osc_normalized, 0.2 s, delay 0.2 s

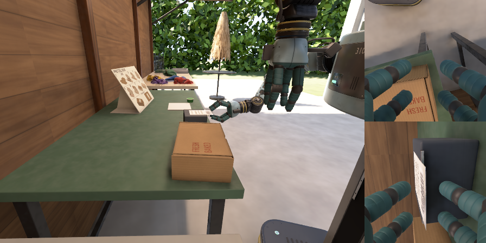R 531 -203 856, 94 31 -18, -17 -5 -98, 28, tips 19 -22 131, 19 22 131, -19 22 131, -19 -22 131. L 347 213 1025, 0 1 -100, 0 100 1, 28, tips 19 22 131, 19 -22 131, -19 -22 131, -19 22 131. Base. Camera 456 656 1122, 25 -90 -35, -96 -27 1

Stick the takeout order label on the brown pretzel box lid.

[-0.003, 0.000, 0.002, 0.000, 0.000, 0.000, 0.50, 0.000, 0.000, 0.000, 0.000, 0.000, 0.000, 0.000, 0.000, 0.000, 0.000, 0.000, 0.000, 0.000, 0.000, 0.000, 0.000, 0.000, 0.000, 0.50, 0.000, 0.000, 0.000, 0.000, 0.000, 0.000, 0.000, 0.000, 0.000, 0.000, 0.000, 0.000, 0.000, 0.000, 0.000]
